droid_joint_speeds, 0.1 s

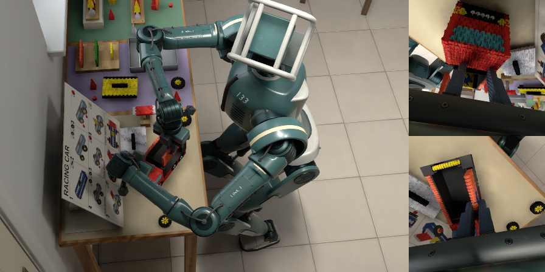R joints 95 5 -87 101 96 -92 51, 344 65 144, 0 0 -100, -71 70 1, 8. L joints 69 32 -65 85 -74 98 99, 438 91 104, -40 -40 -82, 71 -70 0, 34. Torso joints 284. Base. Camera 482 970 1673, -14 -51 -85, -98 22 3

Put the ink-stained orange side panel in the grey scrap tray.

[0.13, 0.25, 0.20, 0.20, 0.18, -0.18, -0.09, 0.95, 0.00, 0.00, 0.00, 0.00, 0.00, 0.00, 0.00, 0.69, -0.001, 0.000, 0.000, 0.00]
